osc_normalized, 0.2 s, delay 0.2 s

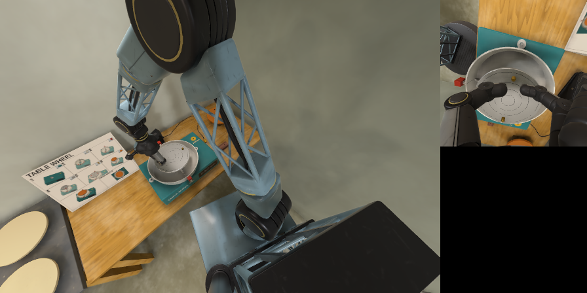R 507 322 955, -5 -1 -100, 86 50 -5, 23, tips 0 -24 158, 30 124 157, 0 22 160, -30 123 159. Camera 7 174 1626, 54 -23 -81, -40 -92 0

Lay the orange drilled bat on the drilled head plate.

[0.000, 0.000, 0.000, 0.000, 0.000, 0.000, 0.52, 0.000, -0.092, 0.051, 0.000, -0.006, 0.002, 0.000, 0.091, 0.043, 0.000, -0.006, 0.003]
